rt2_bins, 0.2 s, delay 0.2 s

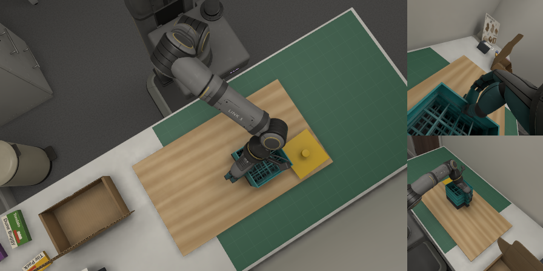R 512 -93 145, 20 2 -98, 1 -100 -2, 36, tips 13 13 104, 18 61 105, 3 62 105. Base. Camera 461 -194 1045, -12 7 -99, 52 85 0

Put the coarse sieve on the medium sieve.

0 128 128 128 128 128 128 186 128 118 131 128 134 130 129 131 130 128 128 128
